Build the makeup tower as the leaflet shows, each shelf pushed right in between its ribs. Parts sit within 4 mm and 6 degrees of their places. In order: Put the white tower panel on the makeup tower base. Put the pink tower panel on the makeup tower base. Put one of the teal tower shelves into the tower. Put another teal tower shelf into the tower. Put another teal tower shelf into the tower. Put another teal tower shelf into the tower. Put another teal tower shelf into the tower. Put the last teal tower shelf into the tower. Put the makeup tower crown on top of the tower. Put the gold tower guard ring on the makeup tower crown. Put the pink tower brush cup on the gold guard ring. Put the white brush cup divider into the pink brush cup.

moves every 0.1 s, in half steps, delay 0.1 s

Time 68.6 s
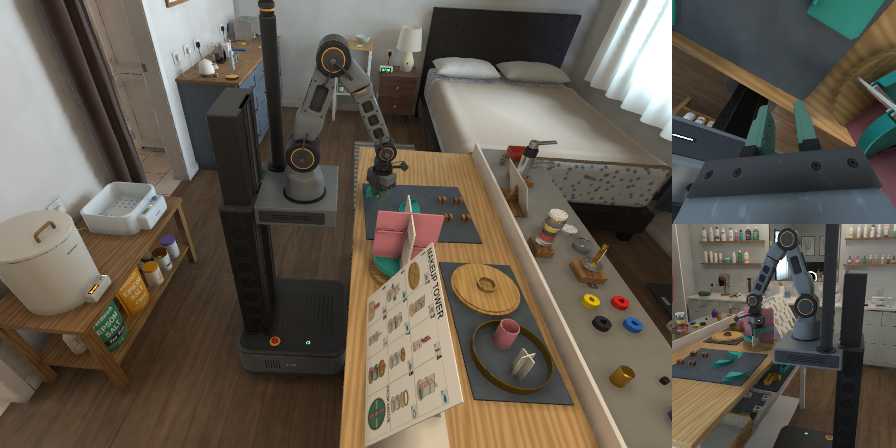C540 R548693521500600500566500425026e503571519

R506526614
R506528614503498499500
R506528614502496501500
R505528616
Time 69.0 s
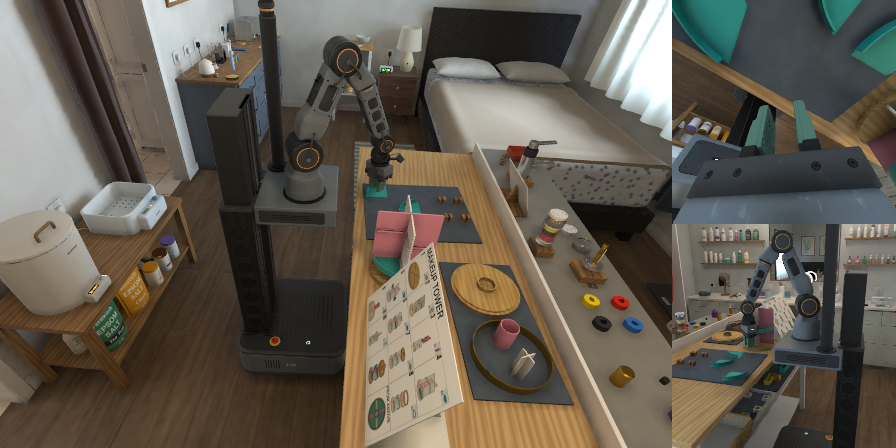C540 R549699548501600500567500426026e511576533

R504530613
R504532613503498499500
R505534604
R505540590
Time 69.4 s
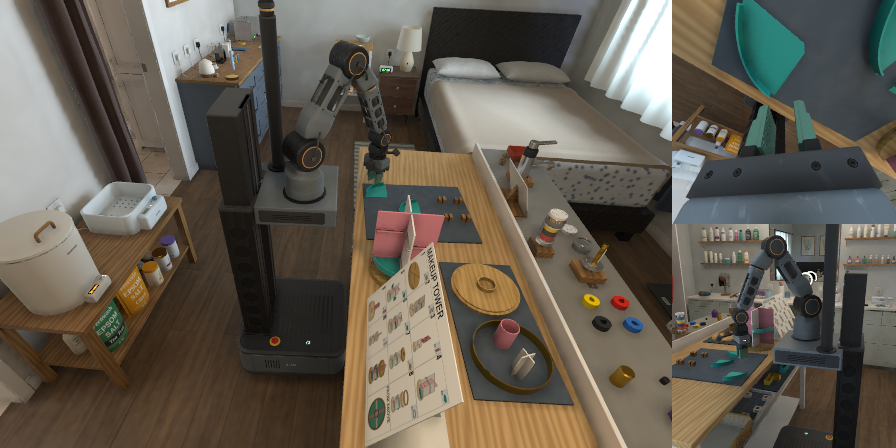C540 R549705571500600500568500427026e516583547

R504544563
R502546533
R501536510
R500520500
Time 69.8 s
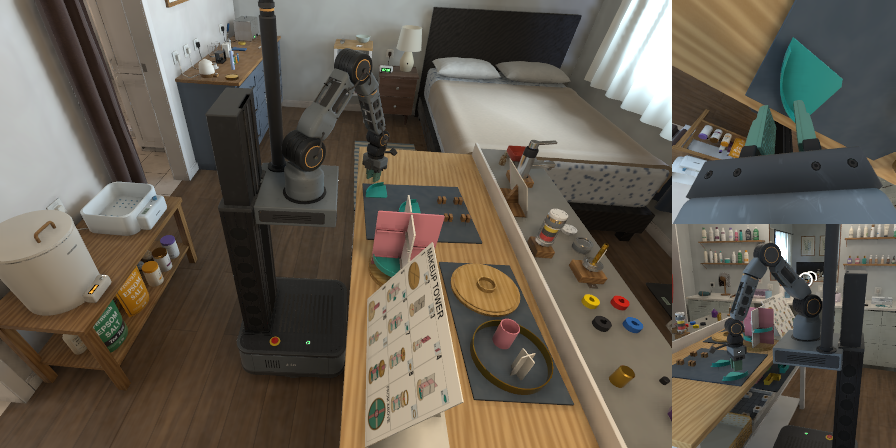C540 R550714582500600500568500427026e520590555

hold
R500502500500498500500
hold
hold
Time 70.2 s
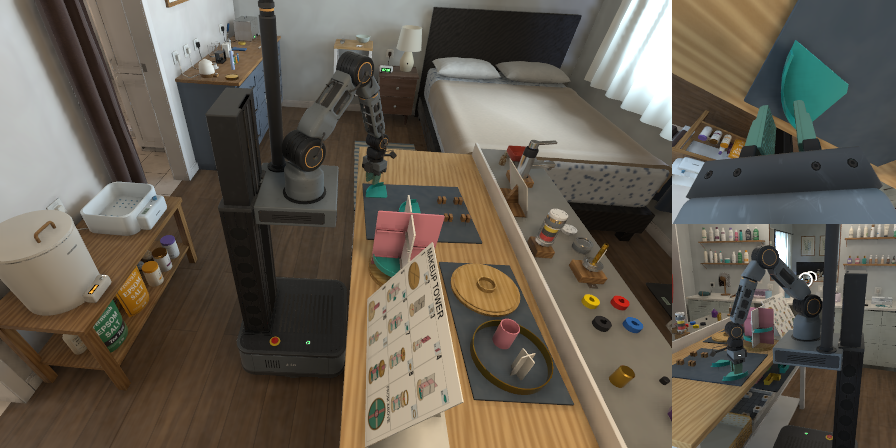C540 R550715582500600501569500427026e521590555

hold
hold
R500510500
R498522499
R500532500
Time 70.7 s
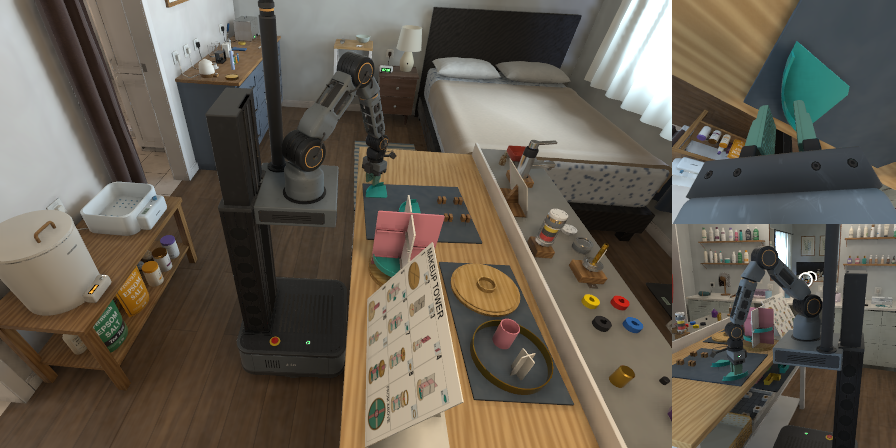C540 R550717582500600501569500428026e521591556

R500532500
R500526500
R500516500
R500508500
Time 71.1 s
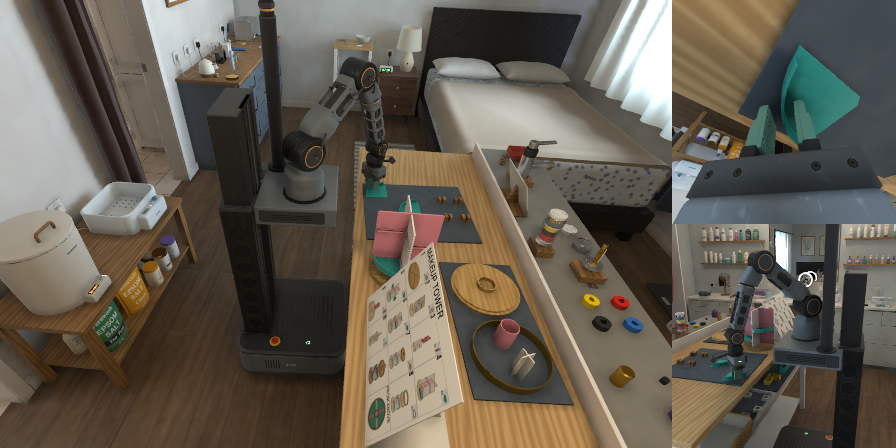C540 R550723582500600500569500428026e524596558

hold
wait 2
R501500498500502500474
hold
R500500500500500500500
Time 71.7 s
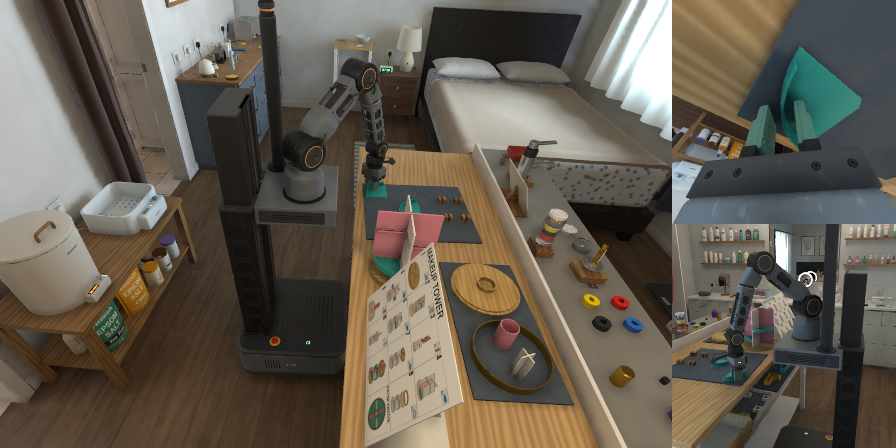C540 R550723582500600500568500427026e525596559

hold
hold
hold
hold
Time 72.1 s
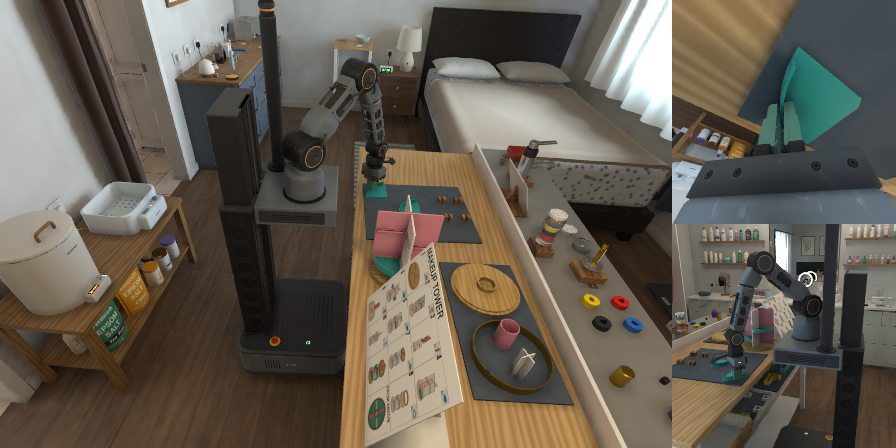C540 R550723582500600500569500427004e525596559

hold
R498490499
R499474497
R506458492500506500500
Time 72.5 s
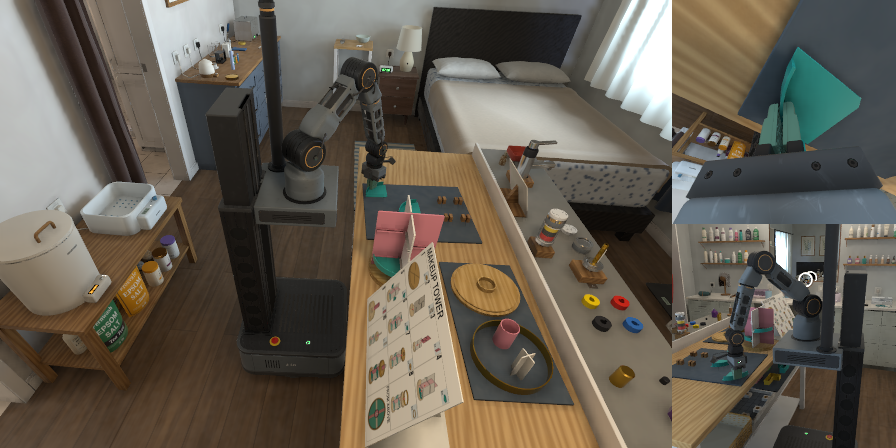C540 R549721582500600501569500427004e524594558

R515448477500514500500
R531454453500528500500
R547466425500546500500
R557476406499560502500
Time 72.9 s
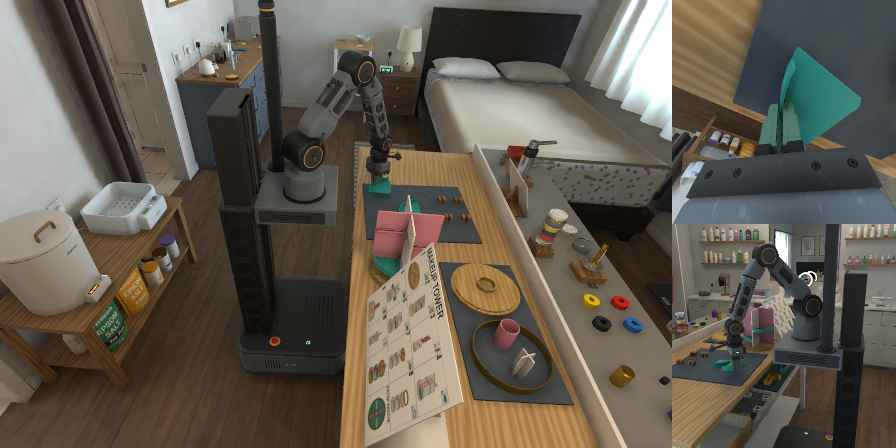C540 R554713575500600501557501418004e522589552

R563480398500564500500
R562480395498566499500
R561482394498566499500
R561482394498566499500
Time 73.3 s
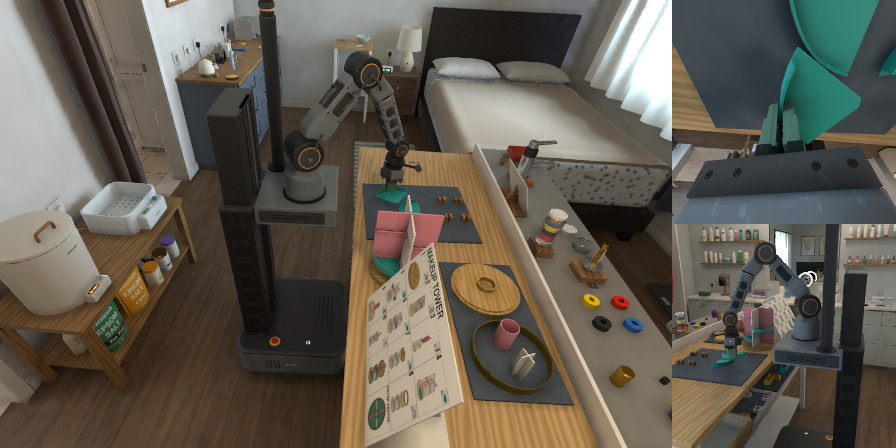C540 R567708554500600501515501401004e526586539

R561484394497566501500
R559482393497566501500
R558482394500566500500
R556482393500566500500
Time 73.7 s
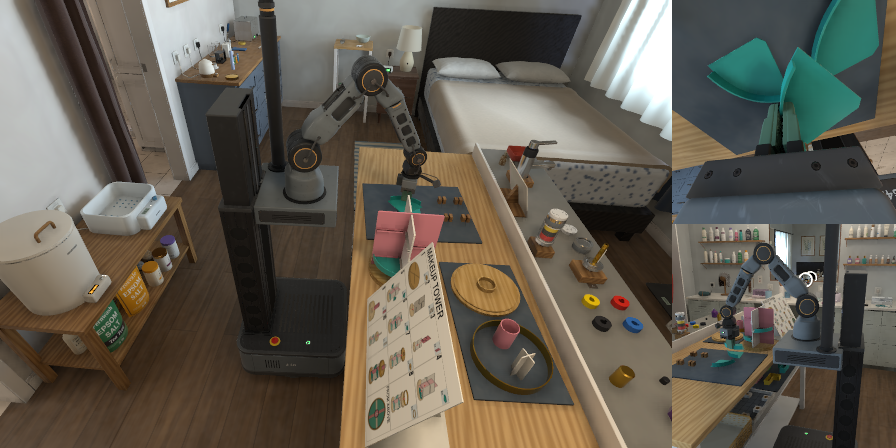C540 R581704530500600501462501407004e530587524

R557484392498566499500
R558486390498564499500
R557486392498564499500
R559486393497562501500
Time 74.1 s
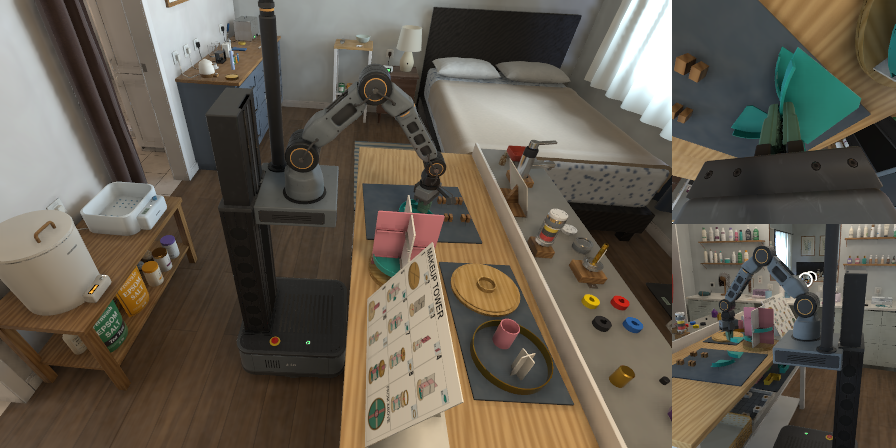C540 R593701508500600501425501434004e534590513

R559488393499562502500
R558490390500560500500
R555492388498560499500
R551492387498560499500
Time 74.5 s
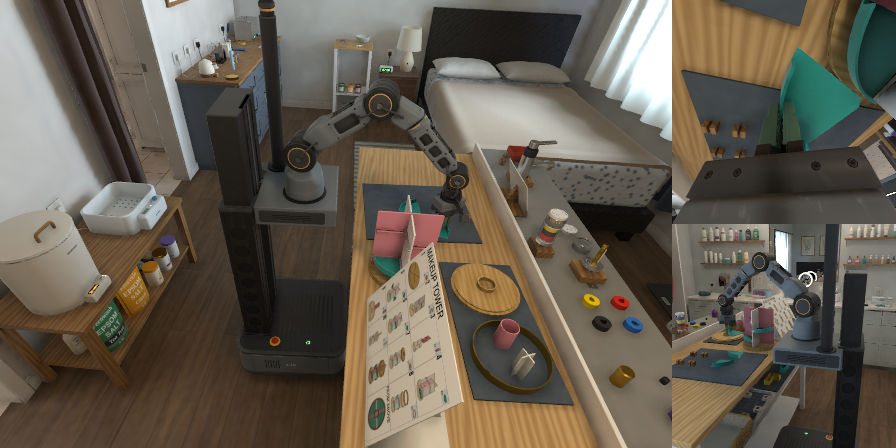C540 R605698485500600501404500473004e539598502

R546492387498558499500
R536494384498558499500
R523494381498558499500
R503496382500558500500
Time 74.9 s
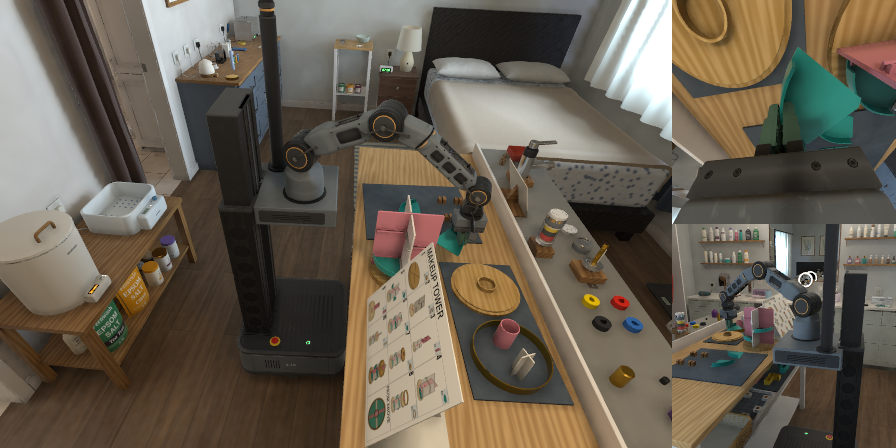C540 R613697464500600500400500510004e543607493

R479496383500558500500
R449496399498558499500
R419496423498558499500
R400494455498552499500
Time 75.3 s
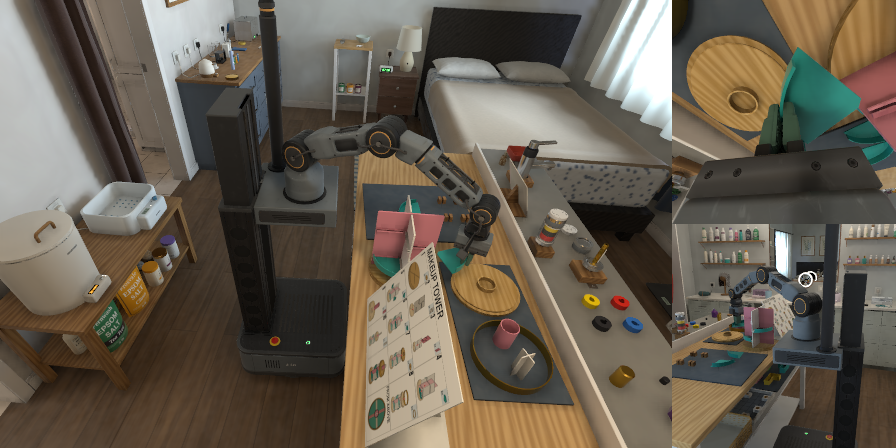C540 R604696440500600500416500554004e538611480

R395496485500546500500
R407498506500536500500
R432498512502524501500
R462498511501512503500
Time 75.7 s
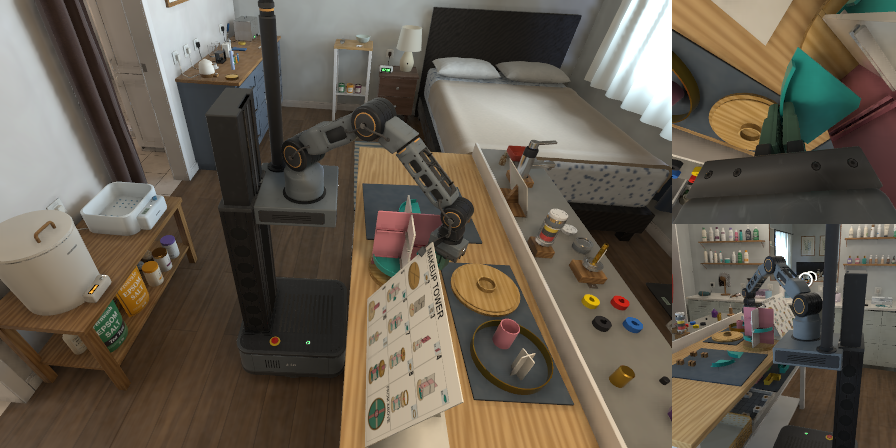C540 R587696438501600500433501574004e530601480

R485500504499506502500
R496502502500502500500
R499500502
hold
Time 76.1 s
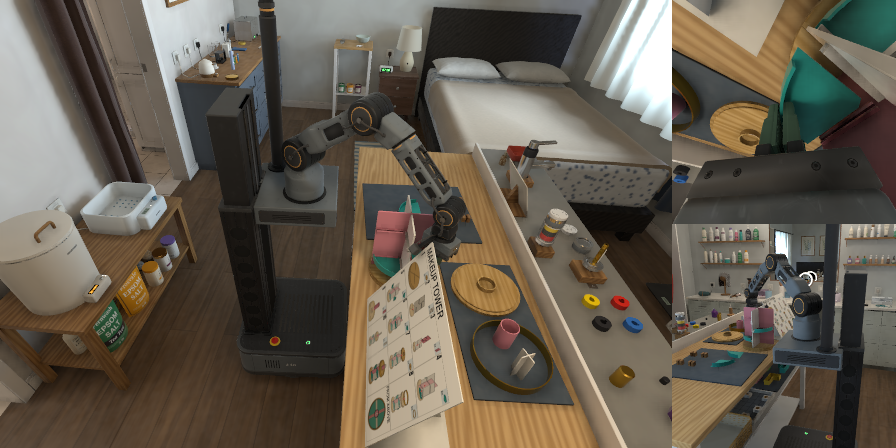C540 R583696439501600500436500577004e528597481

R500498500
hold
hold
R500500500
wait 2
R498500503
R497500505500502500500
R494500508
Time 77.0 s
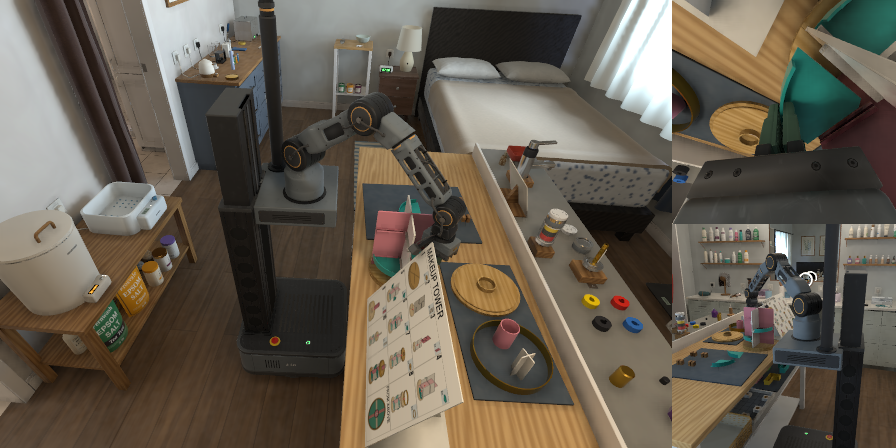C540 R583696439500600501436500577004e528597481

R492500512
R492500512
R492500509
R492500509
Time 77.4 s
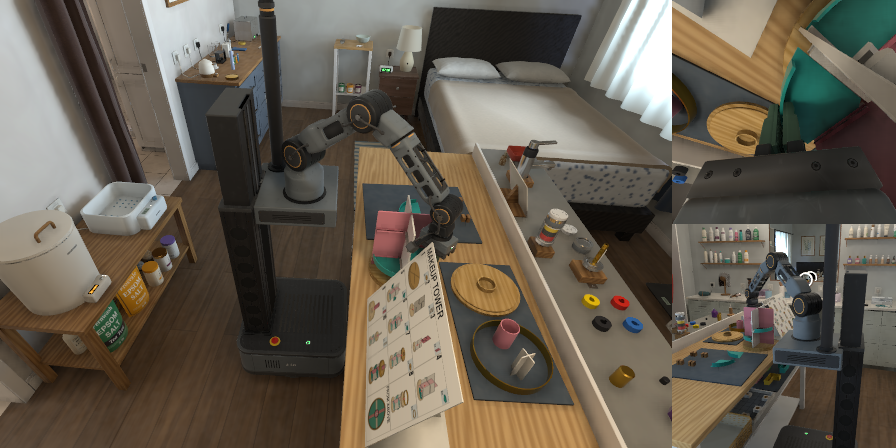C540 R581696441501600500436500577004e527595482

R491500511
R491502511
R492502509
hold
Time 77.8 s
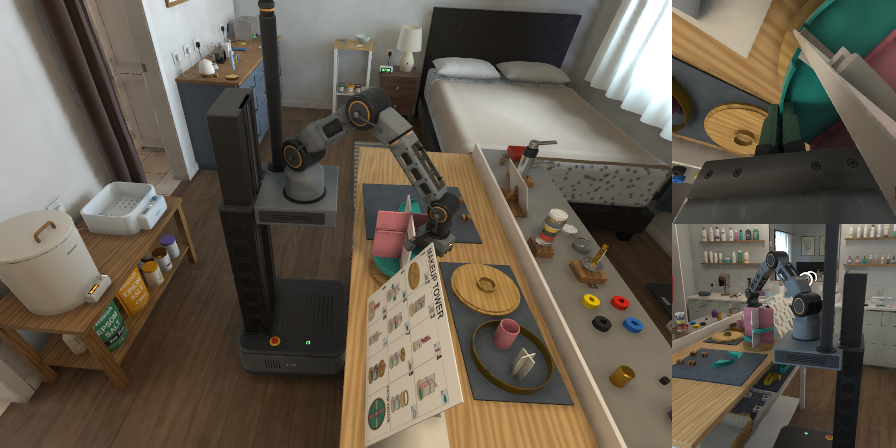C540 R580696443501600500436500577004e526594483

hold
R499502502
R500500500
hold
R501500498
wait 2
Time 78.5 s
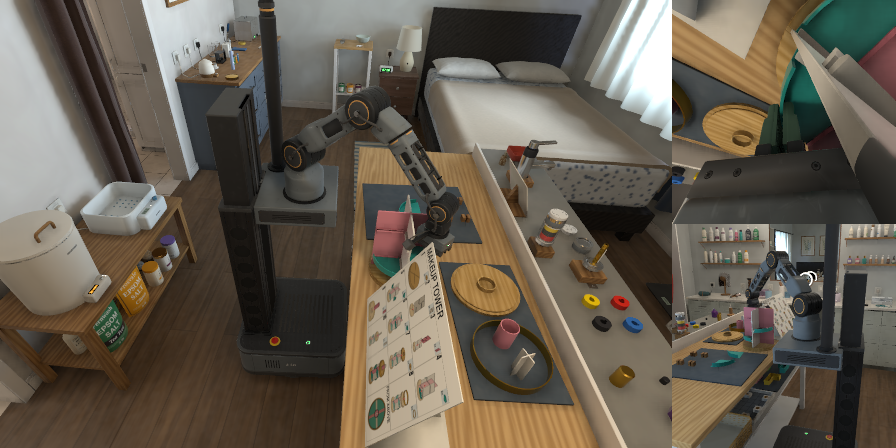C540 R580696443500600501436500577004e526594483

hold
R502500501500500500522
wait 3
R500500500
hold
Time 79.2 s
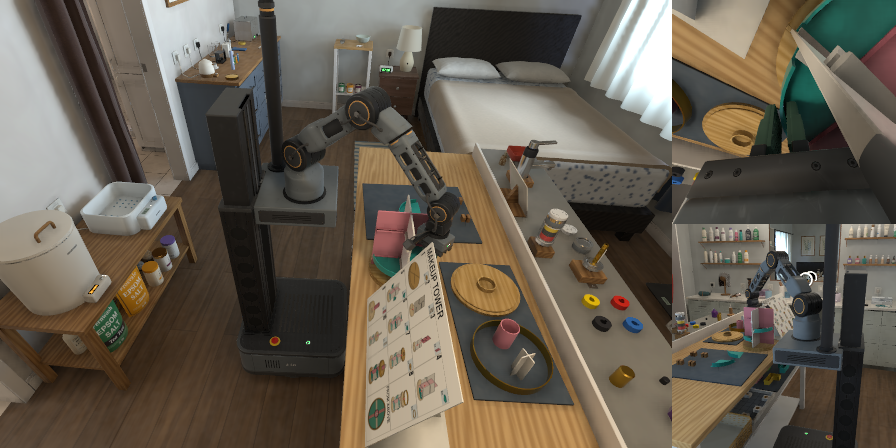C540 R580696443500600501436500577020e526594483

hold
hold
R500490500
R500472500
R504456498500498500500
